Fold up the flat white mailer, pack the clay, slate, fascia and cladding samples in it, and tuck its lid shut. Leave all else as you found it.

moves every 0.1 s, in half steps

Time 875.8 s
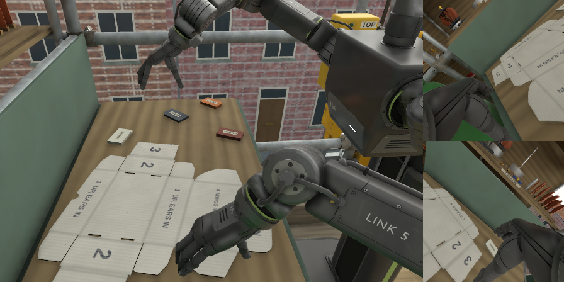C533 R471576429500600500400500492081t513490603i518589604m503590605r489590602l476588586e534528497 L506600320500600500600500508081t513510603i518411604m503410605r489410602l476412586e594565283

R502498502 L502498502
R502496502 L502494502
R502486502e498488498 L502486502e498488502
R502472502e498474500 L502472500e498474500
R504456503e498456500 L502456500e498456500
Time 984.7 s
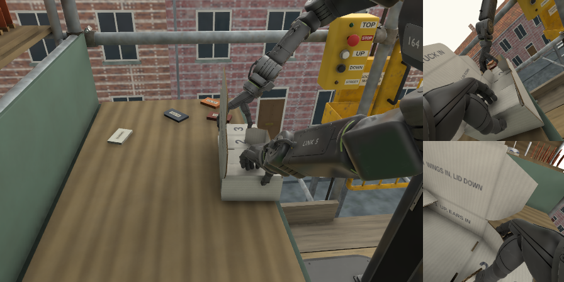C533 R523619447502593463400501496075t512498604i518587605m503583606r489582602l476583588e594541509 L534614387494598520528521406038t512487605i518437605m504435605r490439602l477438592e561529302

Rt500514503i500485501m500488499r500495500l501496502 Lt500499500
Rt501508502i500484500m500491499r500490500l501491503 Lt501500500
Rt501502501r500490500l500491503
Rt501489498i501506499m500508500r500505500l500501500 Lt500499500
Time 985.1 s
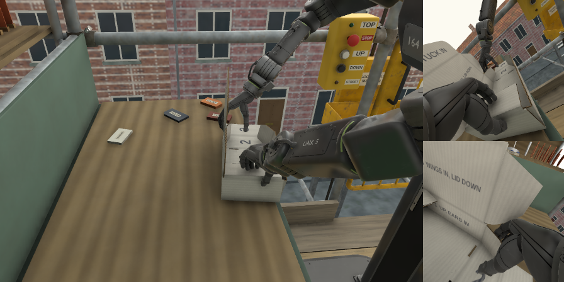C533 R523619447502593463400501496053t512508606i517573606m503573605r489575602l477576591e594541509 L533614387494598520528521406041t512488605i518436605m504434605r490439602l477438592e561529302

Rt500484497i501515499m500513500r500513500l500512495
Rt500485498i501515499m500513500r500515500l500511495 Li500499500
Ri500507500m500508500l500507496
hold
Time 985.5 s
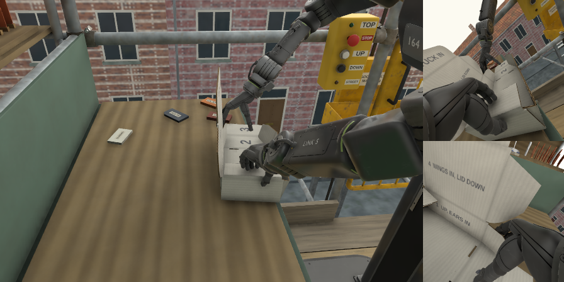C533 R523619447502593463400501496081t512492604i518589604m503586605r489587602l477584588e594541508 L534613387494598520528521406041t512489605i518436605m504434605r490439602l477438592e561529302

Ri499500500
R502500496 L500502498504500500500
R504500496500500502500 L500504498506500500500
Ri500499500
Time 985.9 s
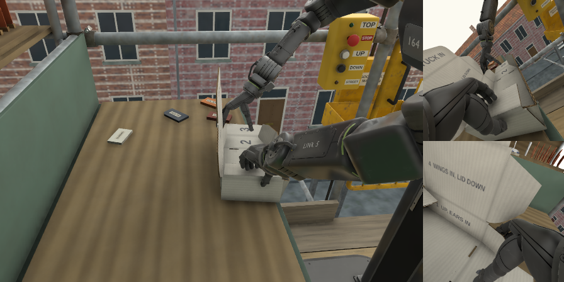C533 R523619447502593463400500496081t512490603i517590604m503589605r489589602l477584588e594541508 L533614387494597522528523407041t512489605i518435605m504434605r490439602l477438592e562529302

L500502498
Rl499503498
hold
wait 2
R502500498 L500502498502500502500
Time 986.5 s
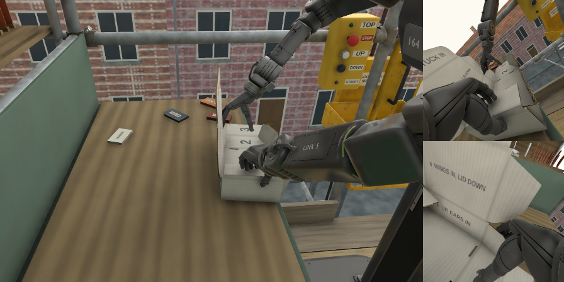C533 R523619447502593463400500496081t512490603i517589604m503589605r489589602l477584588e594541508 L533614387494597523528524407041t512489605i518435605m504434605r490439602l477438592e562530302

hold
hold
hold
L502500500
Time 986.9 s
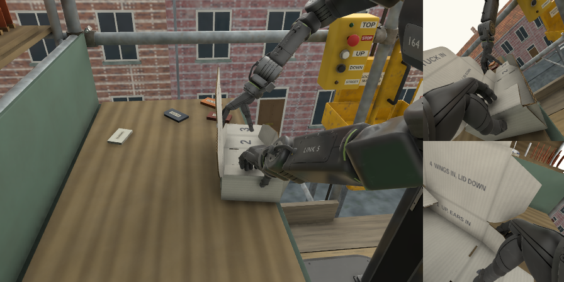C533 R523619447501593463400500496081t512490603i517589604m503589605r489589602l477585588e594541508 L533614387493597523527525407041t512488605i518435605m504434605r490439602l477438592e562531301

L502504502494504500500
L504508502486510499500
L504512502480514501500
L504514502478516501500
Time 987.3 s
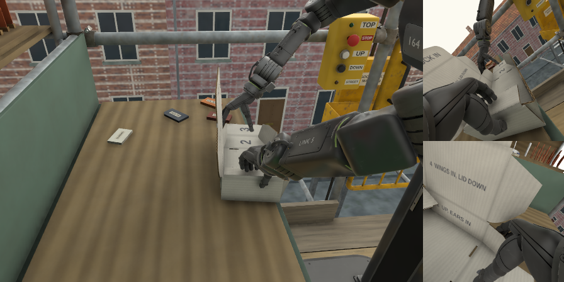C533 R523619447501593463400500496081t512490603i517589604m503589605r489589602l477585587e594541508 L533615387494598518523519405041t512488605i518435605m504434605r490439602l477438592e559527305

L504514502476516501500
L504516502476514501500
Ri500498501 L504518500476512501500r499500500
L504520498480510501500
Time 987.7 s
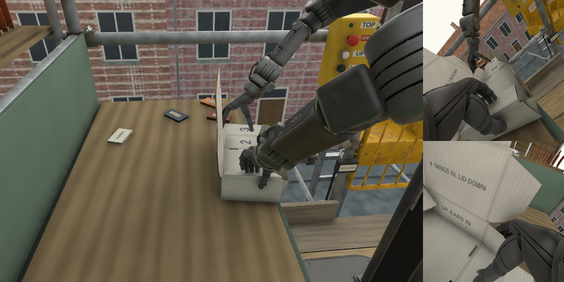C533 R523619447501593463400500496081t512490603i517589604m503589605r489589602l477585587e594541508 L533617388493600506515507401041t512488605i518435605m504434605r490437602l477438592e554519315

L502522498482506503500r500499500
Ri500499500 L502524498482502503500
L502528496482502503500
L500500498502500500500r500499501
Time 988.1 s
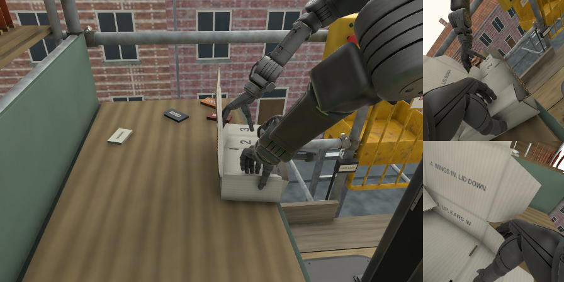C533 R524619447501593463400500496081t512490603i517588604m503589605r489589602l477586587e594541508 L533618388491600499512500401043t512489605i518434605m503434603r489437601l477438592e553517321

Ri501500500
hold
hold
hold
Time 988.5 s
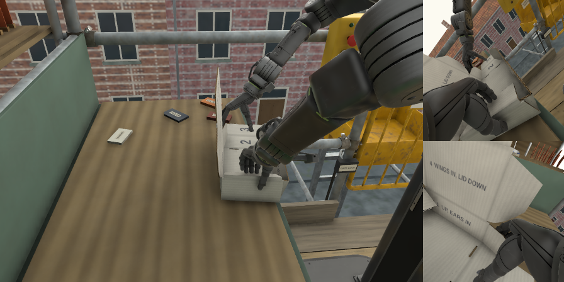C533 R523619447502593463400500496081t512490603i518588604m503589605r489589602l477586587e594541508 L533617388491600501512502401044t512490605i518434605m504433604r489436602l477438592e553518319

Ri499500500
Rr500501500l500502499
R502496500502492494500t500494497i499506497m500506497r500506497l500505497
R502492506505482486500t500489494i500513493m500512494r500509495l500509494 L502504498
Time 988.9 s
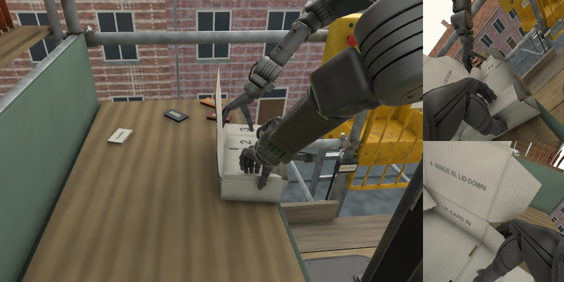C533 R523619447503593463400501495081t513489603i517590604m503590605r489591602l477588586e594541508 L533617388491600501512502401044t512490605i518434605m504433605r489436602l477438592e553517319

R500488510507474478500t501485491i500515490m500513492r500515491l500511491
R502486512509470474500t497484489i500516489m500516489r500514491l498514486
R504486508509474476500t500489492i500511492m500512491
R508488504505480482500i500507494r500507494
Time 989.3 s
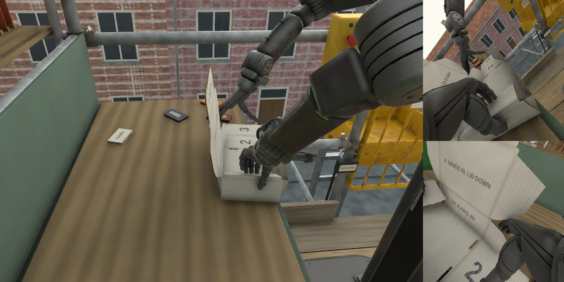C533 R524618449519593469403514481081t511471592i517608592m503608593r489607592l475601574e588535508 L533618388491600501512502401044t512490605i518434605m504433605r489436602l477438592e553518319

R512492500502486488500t502498497l499504495
R514498501
R516500499i501501499
R516502499i502501499
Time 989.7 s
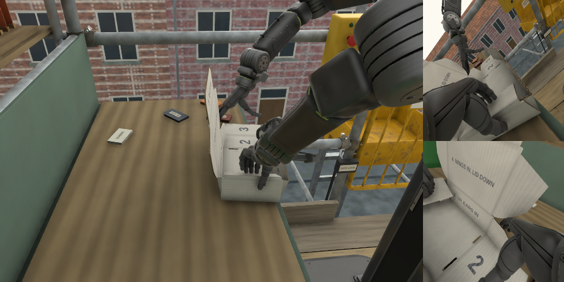C533 R526617450526592471405519475081t513469589i517611589m503611591r489611588l475604572e587534508 L533618388491600501512502401044t512490605i518434605m504433605r489436602l477438592e553518319

R516502497500502502500
R518504497500504504500i501499501
R518504497500506506500i500499501
R518504495500506506500i499498502
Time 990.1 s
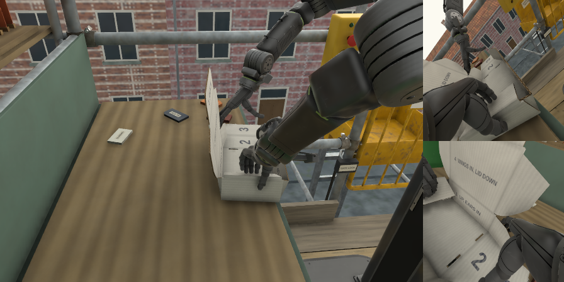C533 R528618449524592471404518477081t513469589i518612588m503611591r489611588l475604571e589534509 L533618388491600501512502401044t512490605i518434605m504433605r489436602l477438592e553518319

R516506495500508510500
R516506491498510512500
R516510489495514518500
R515512485493518520500i500498502
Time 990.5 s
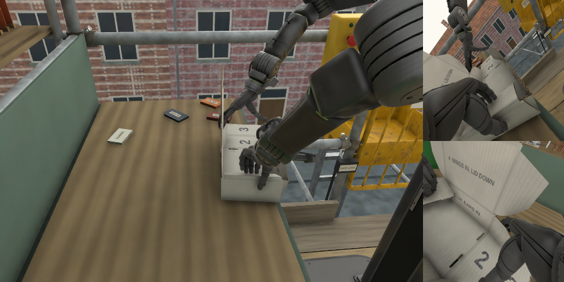C533 R530619449516593468402511482081t513469589i518611589m503611591r489611588l474604571e592535510 L533618388491600501512502401044t512490605i518434605m504433605r489436602l477438592e553518319

R513512483491522520500
R511510478491526516500
R511506478494530512500
R509504476498530506500i500498501
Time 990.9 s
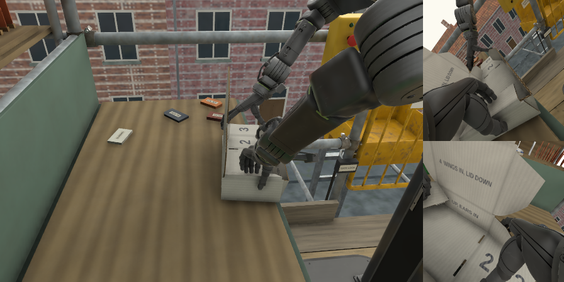C533 R532620446503593463400502495081t511469589i518610590m503611591r489611588l474604571e597539510 L533618388491600501512502401044t512490605i518435605m504433605r489436602l477438592e553518319

R505506480500524504500i500498501
hold
Rt503500500i500499500
R502500498500504502500
